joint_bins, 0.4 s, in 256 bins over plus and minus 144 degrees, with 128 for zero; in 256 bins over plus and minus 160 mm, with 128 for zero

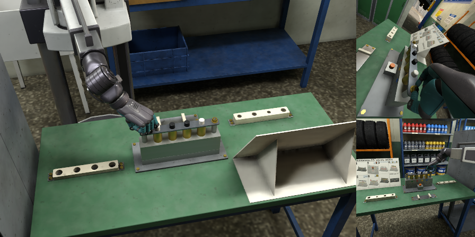R joints -8 85 87 33 -66 -66, 643 192 148, 1 0 -100, 42 91 0, 0, tips 17 33 104, 18 61 105, 7 36 86, -8 31 78, -18 33 70. Torso joints 715. Base. Camera 1531 130 1014, -72 14 -68, 21 98 -1

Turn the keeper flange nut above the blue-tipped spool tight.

126 128 106 122 137 144 0 129 132 126 129 123 125 128 127 125 128 127 126 129 127 126 128 128 128 128
